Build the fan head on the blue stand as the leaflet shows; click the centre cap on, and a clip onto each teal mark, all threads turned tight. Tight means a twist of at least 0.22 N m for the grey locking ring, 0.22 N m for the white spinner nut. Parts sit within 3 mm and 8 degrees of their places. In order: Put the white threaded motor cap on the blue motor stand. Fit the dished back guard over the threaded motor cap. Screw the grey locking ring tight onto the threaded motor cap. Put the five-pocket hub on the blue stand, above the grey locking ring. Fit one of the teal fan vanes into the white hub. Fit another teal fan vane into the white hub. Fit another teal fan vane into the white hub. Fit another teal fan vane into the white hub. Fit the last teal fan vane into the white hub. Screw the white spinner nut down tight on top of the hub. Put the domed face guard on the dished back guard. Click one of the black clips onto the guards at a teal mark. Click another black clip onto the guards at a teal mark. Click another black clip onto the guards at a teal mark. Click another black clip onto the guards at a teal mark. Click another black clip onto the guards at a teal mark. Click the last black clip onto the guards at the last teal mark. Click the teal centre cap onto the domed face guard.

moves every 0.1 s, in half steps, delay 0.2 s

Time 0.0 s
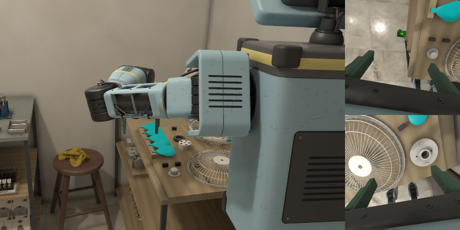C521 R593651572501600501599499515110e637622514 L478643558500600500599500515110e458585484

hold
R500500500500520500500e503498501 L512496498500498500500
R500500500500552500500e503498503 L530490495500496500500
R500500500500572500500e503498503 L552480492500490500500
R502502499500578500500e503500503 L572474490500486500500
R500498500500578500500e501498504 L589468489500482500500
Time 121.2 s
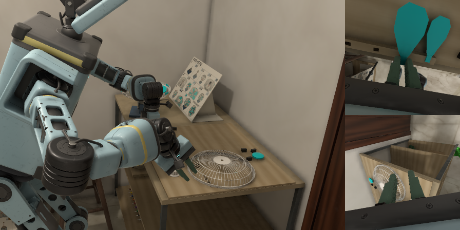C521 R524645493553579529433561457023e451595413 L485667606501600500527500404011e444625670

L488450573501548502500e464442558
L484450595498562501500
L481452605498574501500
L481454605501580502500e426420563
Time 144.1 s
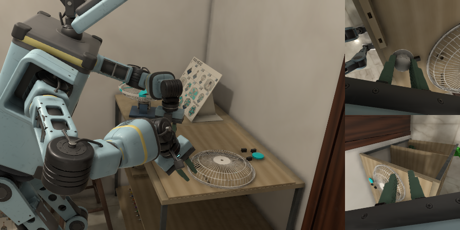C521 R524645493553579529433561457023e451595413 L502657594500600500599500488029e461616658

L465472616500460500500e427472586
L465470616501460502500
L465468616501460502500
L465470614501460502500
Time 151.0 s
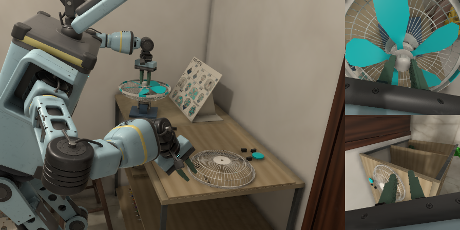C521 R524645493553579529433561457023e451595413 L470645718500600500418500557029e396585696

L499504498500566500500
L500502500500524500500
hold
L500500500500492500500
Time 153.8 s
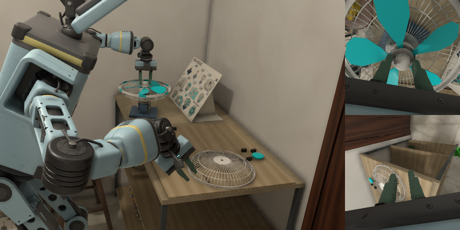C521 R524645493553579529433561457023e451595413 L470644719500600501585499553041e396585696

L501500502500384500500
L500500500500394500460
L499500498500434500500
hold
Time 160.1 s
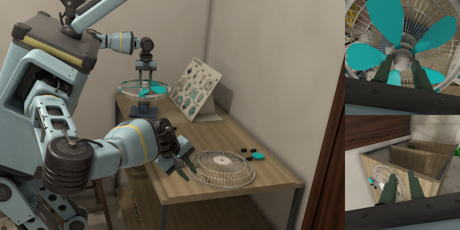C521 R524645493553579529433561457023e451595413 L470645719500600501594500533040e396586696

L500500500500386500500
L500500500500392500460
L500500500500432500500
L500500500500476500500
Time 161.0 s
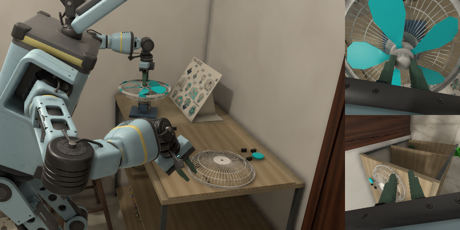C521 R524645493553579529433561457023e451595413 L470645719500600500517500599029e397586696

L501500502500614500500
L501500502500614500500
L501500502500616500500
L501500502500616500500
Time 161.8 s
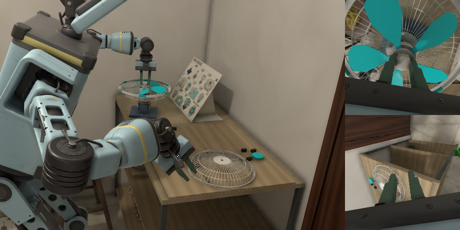C521 R523645493553579529433561457023e451595413 L470645719500600501599500486029e396586696

L503500501500614500500
L503500501499614498500
L503500501499616498500
L504500501499616498500
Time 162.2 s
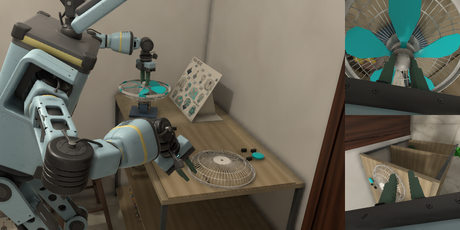C521 R523645493553579529433561457023e451595413 L470645719500600500553500415029e396585696

L504500501499616498500
L504500501498616501500
L504500499498614501500
L504500499497616499500
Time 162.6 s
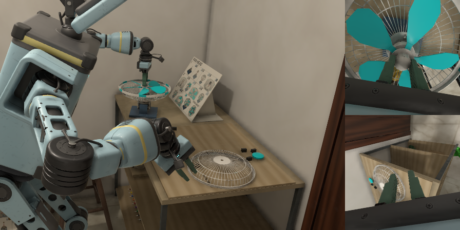C521 R523645493553579529433561457023e451595413 L470645719500600500469500405029e396586696

L504500499497616499500
L502500499497614499500
L502500499497616499500
L502500499500616500500
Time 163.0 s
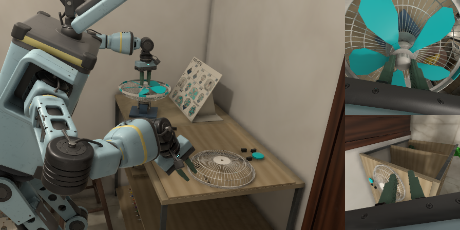C521 R523645493553579529433561457023e451595413 L470645719500600500407500462029e397586696

L502500499500614500500
L502500499500616500500
L502500499500616500500
L502500499500608500511
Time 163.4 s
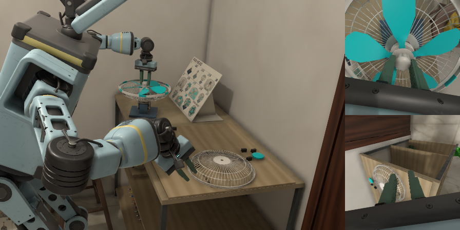C521 R523645493553579529433561457023e451595413 L470645719499600500411500546029e397587696

L502500499500568500500
hold
hold
L498502501500492500500
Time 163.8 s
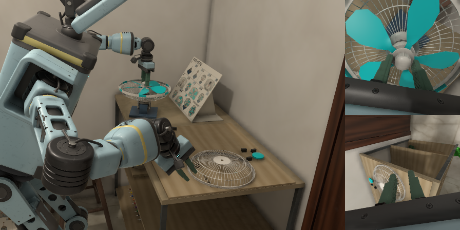C521 R524645493553579529433561457023e451595413 L470645719499600500456499590040e397588696

L498500501500452500500
L500500500500408500500
L500500500500388500500
L500500500500384500500
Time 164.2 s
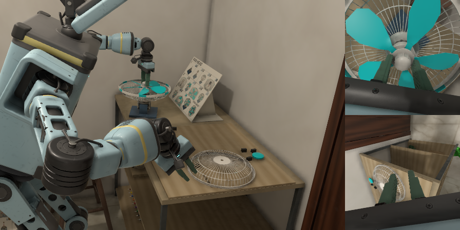C521 R524645493553579529433561457023e451595413 L470645719499600500427500569040e397587696

L500498500500386500500
L500500500500386500500
L500500500500384500500
L500500500500384500500
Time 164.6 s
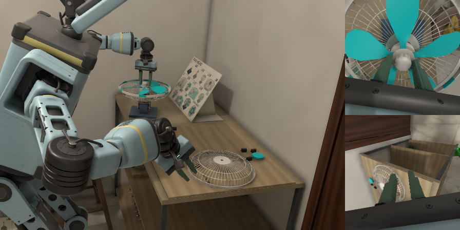C521 R524645493553579529433561457023e451595413 L470645719500600499400500500040e397587696

L500500500500384500500
L500500500500386500500
L500500500500386500500
L500500500500386500500
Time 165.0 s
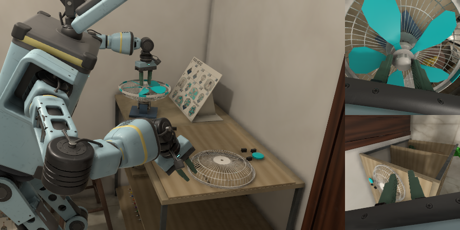C521 R524645493553579529433561457023e451595413 L470645719501600500436500423040e396586696

L500500500500384500500
L500500500500384500500
L500500500500386500500
L500500500500384500500
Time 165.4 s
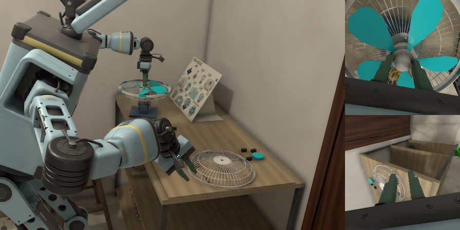C521 R524645493553579529433561457023e451595413 L470645719501600500517500401040e396586696

L500500500500384500500
L500502500498384501500
L500500500500384500500
L500500500500386500500
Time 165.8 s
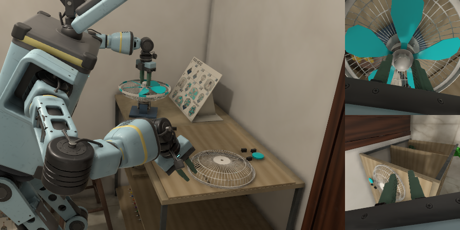C521 R524645493553579529433561457023e451595413 L470645719500600500591500459040e396586696

L500500500500386500500
L500500500500384500500
L500500500500384500500
L500500500500384500500
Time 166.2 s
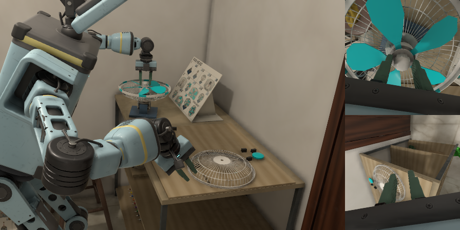C521 R524645493553579529433561457023e451595413 L470645719500600500594500533040e397587696

L500500500500386500500e500496500
L500500500500394500460
L500498500500434500500
L500500500500476500500
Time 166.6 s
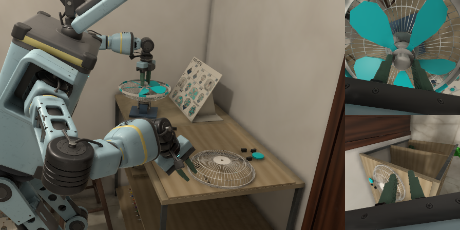C521 R524645493553579529433561457023e451595413 L470645719500600500536500593040e397587696

hold
hold
hold
L500500500502548499500
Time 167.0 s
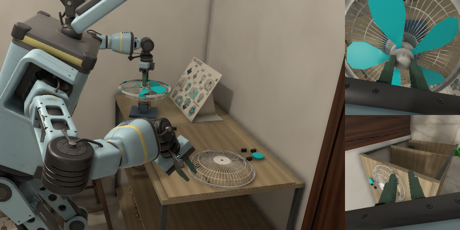C521 R524645493553579529433561457023e451595413 L470645719500600500517500599029e397587696

L501500502502598499500
L501500502500614500500
L501500502500614500500
L501500502502616499500
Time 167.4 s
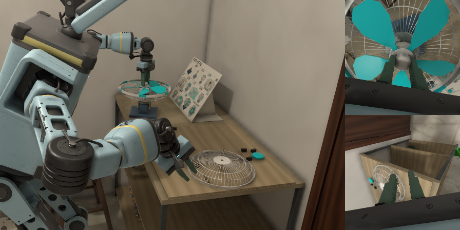C521 R524645493553579529433561457023e451595413 L470645719500600500567500574029e397587696

L501500502500614500500
L503500501500614500500
L503500501499616498500
L503500501499616498500
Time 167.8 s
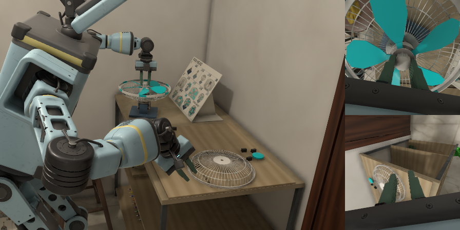C521 R523645493553579529433561457023e451595413 L470645719500600500599500485029e396586696

L503500501499614498500
L503500501499616498500
L503500501499616498500
L504500501499614498500
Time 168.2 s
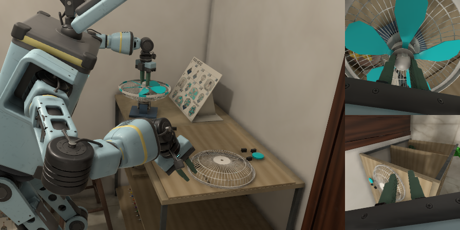C521 R523645493553579529433561457023e451595413 L470645719500600500561500421029e396586696

L504500501499614498500
L504500501499616498500
L504500501497616499500
L504500499497614499500
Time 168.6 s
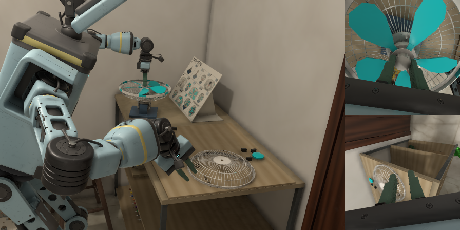C521 R523645493553579529433561457023e451595413 L470645719500600500479500402029e396586696

L504500499499614498500
L504500499499616498500
L504500499497616499500
L504500499497614499500
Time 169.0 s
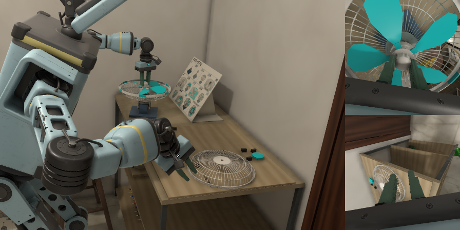C521 R524645493553579529433561457023e451595413 L470645719500600500412500453029e396586696

L502500499500616500500
L502500499500616500500
L502500499500614500500
L502500499500616500500
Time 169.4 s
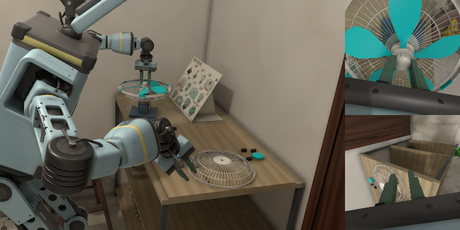C521 R524645493553579529433561457023e451595413 L470645719499600500412500547029e397587696

L502500499500608500512
L502500499500566500500
L500502500498524501500
hold
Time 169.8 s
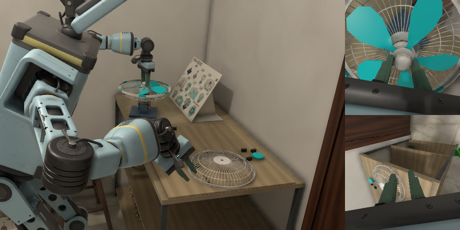C521 R524645493553579529433561457023e451595413 L470645719499600500454499589041e397588696

L499500498500492500500
L499500498500450500500
L500500500500408500500
L501500502500388500500
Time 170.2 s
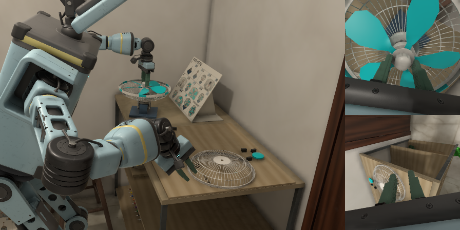C521 R524645493553579529433561457023e451595413 L470645719499600499442500582041e397588696

L500500500500386500500
L500500500501386502500
L500498500501384502500
L500500500500384500500
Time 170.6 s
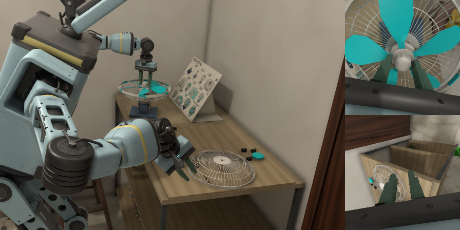C521 R524645493553579529433561457023e451595413 L470645719500600499400500500041e397588696

L500500500500384500500
L500500500500384500500
L500500500500386500500
L500500500500386500500
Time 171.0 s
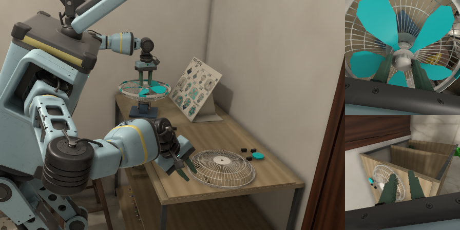C521 R524645493553579529433561457023e451595413 L470645719501600499428500430041e396587696

L500500500500384500500
L500500500500384500500
L500500500500386500500
L500500500500386500500
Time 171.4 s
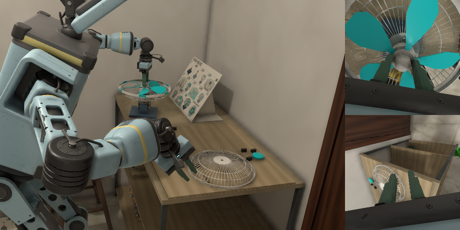C521 R524645493553579529433561457023e451595413 L470645719501600500517500402041e396586696

L500500500500384500500
L500500500498386501500
L500500500498386501500
L500500500500384500500
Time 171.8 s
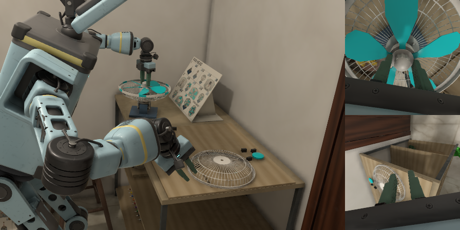C521 R524645493553579529433561457023e451595413 L470645719501600500580500440041e396586696

L500500500500384500500e500494500
L500500500500386500500
L500498500500386500500
L500502500501386502500
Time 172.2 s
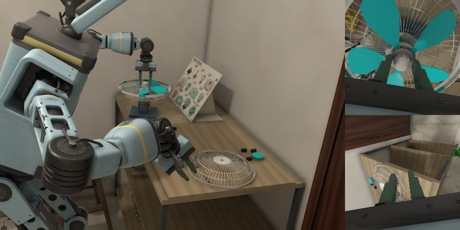C521 R524645493553579529433561457023e451595413 L470645719500600501597500523041e396586696

L500500500500384500500
L500500500500384500500
L500500500500394500460
L500500500500434500500
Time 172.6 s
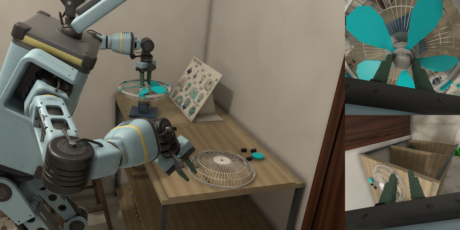C521 R524645493553579529433561457023e451595413 L470645719499600500536500593041e397587696

L500500500500476500500
hold
hold
hold
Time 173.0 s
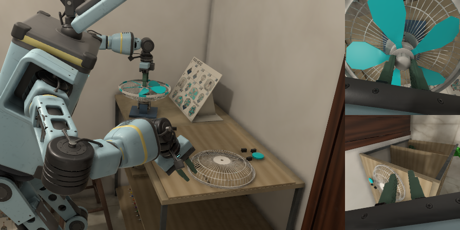C521 R524645493553579529433561457023e451595413 L470645719500600500516500599029e397587696

L500500500502548499500
L500500500502594499500
L501500502500610500500
L501500502500612500500
L501500502500612500500
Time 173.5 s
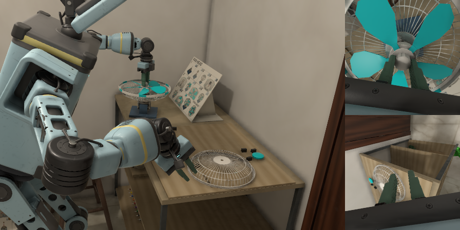C521 R524645493553579529433561457023e451595413 L470645719499600500558500582029e397587696

L501500502500612500500
L501500502499612498500
L501500504499612498500
L503500503500610500500
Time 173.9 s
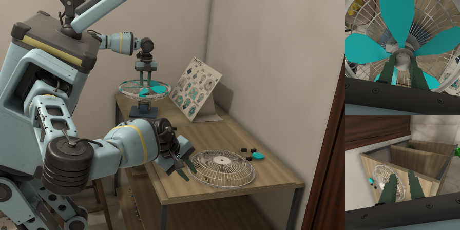C521 R523645493553579529433561457023e451595413 L470645718500600500600500500029e396586696

L503500503499612498500
L503500503499612498500
L503500503499612498500
L504500501499610498500
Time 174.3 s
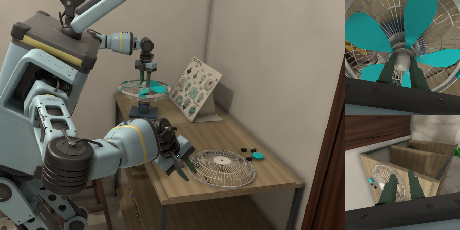C521 R523645493553579529433561457023e451595413 L470645719500600500574500433029e396586696

L504500501499610498500
L504500501499612498500
L504500501499614498500
L504500501497612499500
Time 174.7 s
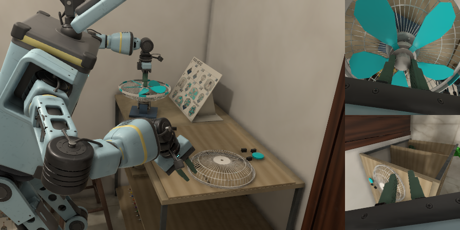C521 R523645493553579529433561457023e451595413 L470645719500600500489500401029e396586696

L504500499497612499500
L504500499497612499500
L504500499499610498500
L502500499500596500500
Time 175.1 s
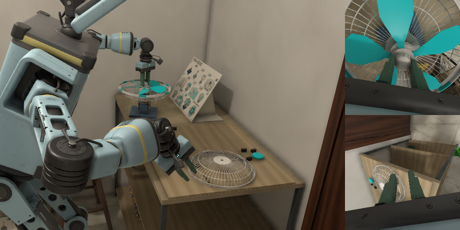C521 R523645493553579529433561457023e451595413 L470646719500600500425500434029e396587696

L503500501500580500500
L503500501500574500500
L503500501499568498500
L502500499499544498500
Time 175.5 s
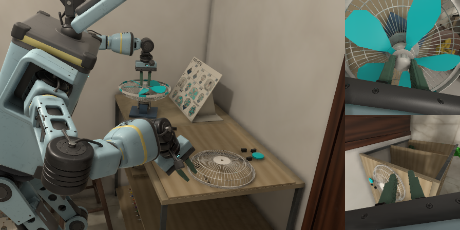C521 R523645493553579529433561457023e451595413 L470646719499600499400499494030e397588696

hold
hold
L502500499500502500500
hold
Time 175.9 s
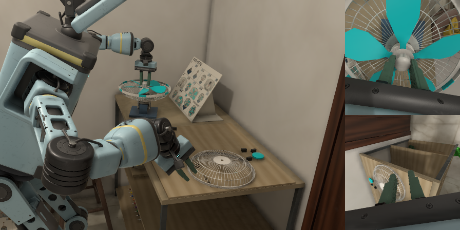C521 R523645493553579529433561457023e451595413 L470646719500600499402500519029e397587696

hold
L503500501500500500512
hold
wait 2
L497500499500494500500
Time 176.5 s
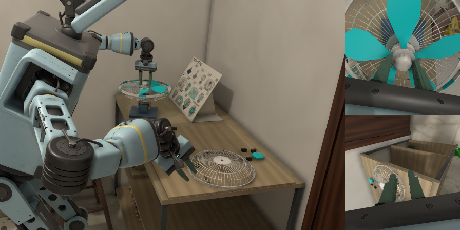C521 R524645493553579529433561457023e451595413 L470646719500600499402500520041e397588696

L499500498500454500500
L500500500500412500500
L500500500500394500500
L500500500500390500500
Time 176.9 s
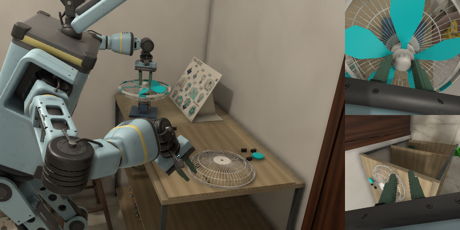C521 R524645493553579529433561457023e451595413 L470646719500600499401500486041e397587696

L500500500500388500500
L500500500501388502500
L500500500501390502500
L500500500500388500500
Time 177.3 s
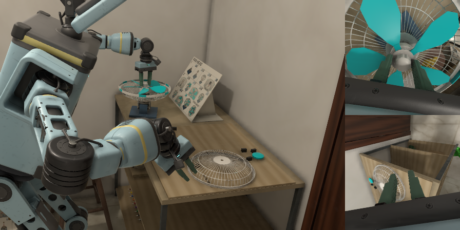C521 R524645493553579529433561457023e451595413 L470646719501600500436500423041e396587696

L500500500500388500500
L500500500500388500500
L500500500500390500500
L500498500500390500500
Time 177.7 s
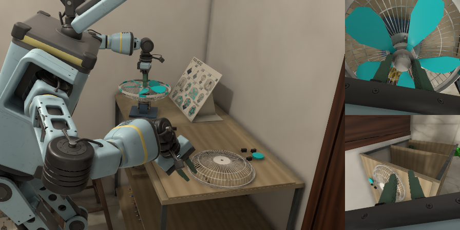C521 R524645493553579529433561457023e451595413 L470646719500600500515500401041e396587696

L500500500500390500500
L500500500500390500500
L500500500500390500500
L500500500500388500500
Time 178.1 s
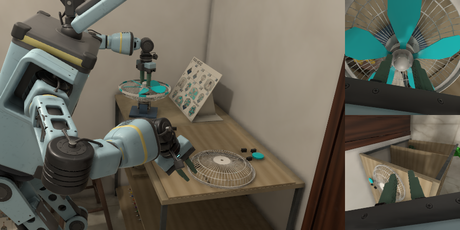C521 R524645493553579529433561457023e451595413 L470645719500600501588500453041e396587696

L500502500500390500500e500496500
L501500502500390500500
L501498502500390500500
L500500500500388500500
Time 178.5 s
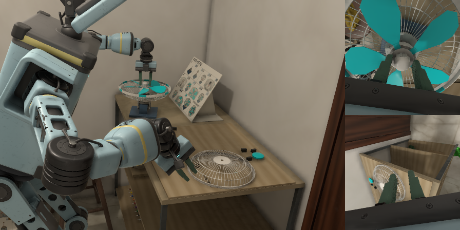C521 R524645493553579529433561457023e451595413 L470645719500600501594500534041e397587696

L500500500500388500500
L499500498500396500500
L500500500500432500500
L500500500500468500500
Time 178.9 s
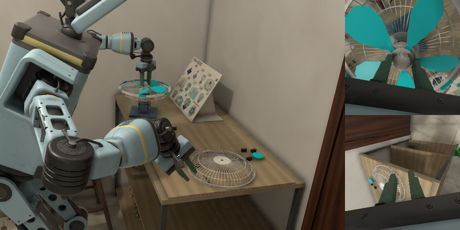C521 R524645493553579529433561457023e451595413 L470645719500600500547500588041e397587696

L500500500500486500500
L500500500500490500500
L500500500500490500500
L500500500500490500500
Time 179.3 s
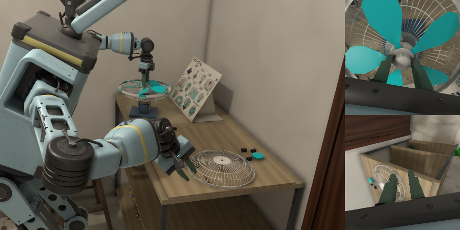C521 R524645493553579529433561457023e451595413 L470645719500600500523500597041e397587696

L500500500500490500500
L500500500500490500500
L500500500500490500500
L500500500500488500500
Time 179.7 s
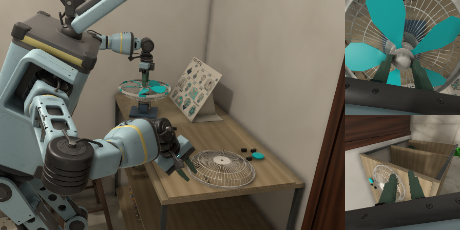C521 R524645493553579529433561457023e451595413 L470645719500600500516500599041e397587696

L500500500500488500500
L500500500500490500500
L500500500500490500500
L500500500500490500500
